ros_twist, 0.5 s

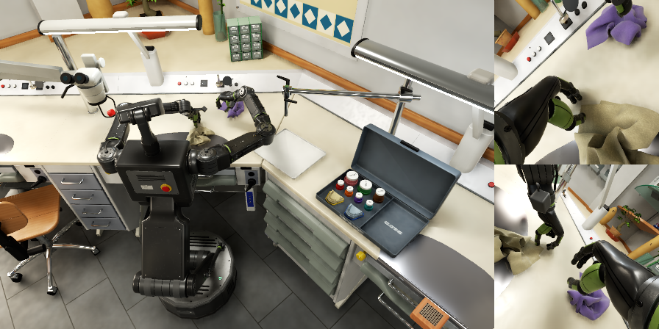R 590 -197 121, 17 30 -94, 45 82 35, 28, tips 15 25 124, 24 68 125, 6 68 125, -10 40 66, -21 39 60. L 571 -33 24, 1 0 -100, -100 -1 -1, 27, tips 15 -26 124, 24 -68 126, 6 -68 125, -10 -40 66, -22 -39 60. Base. Camera -938 -536 1235, 69 10 -71, 8 -99 -6

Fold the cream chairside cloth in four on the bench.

right_twist: {linear: {x: 0.000, y: 0.000, z: 0.000}, angular: {x: 0.00, y: 0.00, z: 0.00}}
right_gripper: {position: 0.028}
right_thumb: {thumb_x: 0.000, thumb_y: 0.000, thumb_z: 0.000}
right_index: {index_x: 0.000, index_y: 0.000, index_z: 0.000}
right_middle: {middle_x: 0.000, middle_y: 0.000, middle_z: 0.000}
right_ring: {ring_x: 0.000, ring_y: 0.000, ring_z: 0.000}
right_little: {little_x: 0.000, little_y: 0.000, little_z: 0.000}
left_twist: {linear: {x: 0.000, y: -0.001, z: -0.016}, angular: {x: 0.00, y: 0.00, z: 0.00}}
left_gripper: {position: 0.028}
left_thumb: {thumb_x: 0.000, thumb_y: 0.000, thumb_z: 0.000}
left_index: {index_x: 0.000, index_y: 0.000, index_z: 0.000}
left_middle: {middle_x: 0.000, middle_y: 0.000, middle_z: 0.000}
left_ring: {ring_x: 0.000, ring_y: 0.000, ring_z: 0.000}
left_little: {little_x: 0.000, little_y: 0.000, little_z: 0.000}
cmd_vel: {linear: {x: 0.000, y: 0.000}, angular: {z: 0.000}}
